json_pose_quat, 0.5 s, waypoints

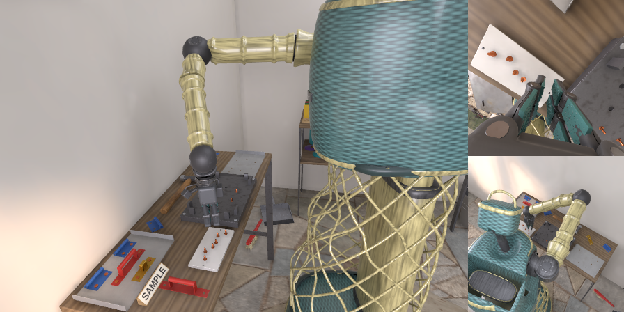R 543 128 73, 0 -1 -100, 12 -99 1, 15. Base. Camera 383 908 664, 8 -91 -41, -100 -5 -8
{"arm": {"position": [0.543, 0.128, 0.073], "rotation": [0.006, 0.998, 0.059, -0.002], "gripper": 0.015}, "base": [0.000, 0.000, 0.000]}

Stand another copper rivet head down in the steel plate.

{"arm": {"position": [0.546, 0.146, 0.051], "rotation": [0.002, 0.998, 0.058, 0.001]}}
